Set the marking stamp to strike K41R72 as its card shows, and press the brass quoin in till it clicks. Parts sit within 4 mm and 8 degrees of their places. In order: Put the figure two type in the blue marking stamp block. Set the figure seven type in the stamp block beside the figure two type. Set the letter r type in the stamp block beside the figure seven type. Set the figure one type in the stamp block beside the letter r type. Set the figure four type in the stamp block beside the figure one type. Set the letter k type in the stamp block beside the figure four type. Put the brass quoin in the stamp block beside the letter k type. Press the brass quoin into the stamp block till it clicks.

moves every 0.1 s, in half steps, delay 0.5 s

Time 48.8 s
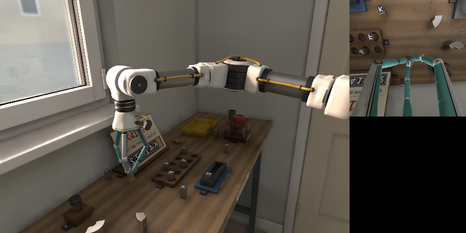C519 R467598413498600499412497452013t500492698i514507699m486506699e556529446

R665498538496460502500
R648504534498464503500
R624518528498470503500
R589526519499478502500
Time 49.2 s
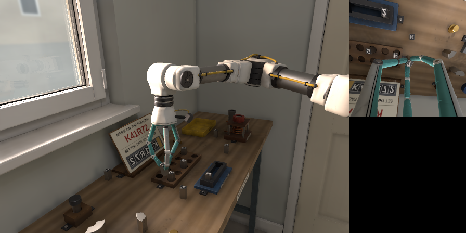C519 R494598420496600495425494434013t500492698i514507699m486506699e579530465

R554530510
R527526503t500505499i487493495m514494495
R510516499
hold
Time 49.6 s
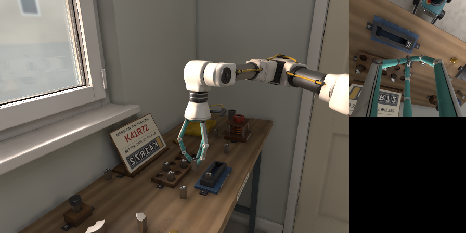C519 R520598427495600493442491419013t500492698i514507699m486506699e604532475

hold
hold
hold
hold
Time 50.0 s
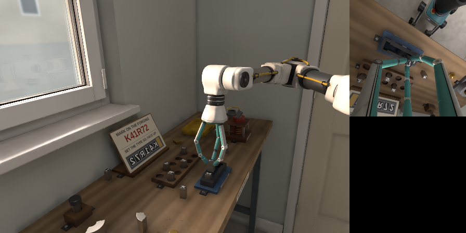C519 R531603430495599491450490414013t500492698i514507699m486506699e617536477

hold
R499498497
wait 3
R499498494
R496502492
R494506491500502500500
R494512491
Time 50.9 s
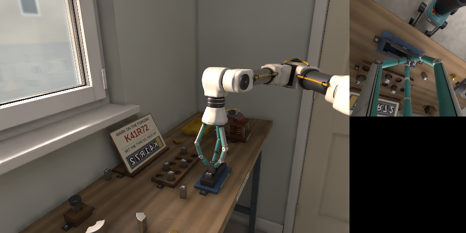C519 R532604430495600492450490414013t500491699i514506699m486506699e617536477

R497518493
R499522494
R500524493
R498524492t500505498i490495496m510495496
R497520491t500502500i496498499m503498499
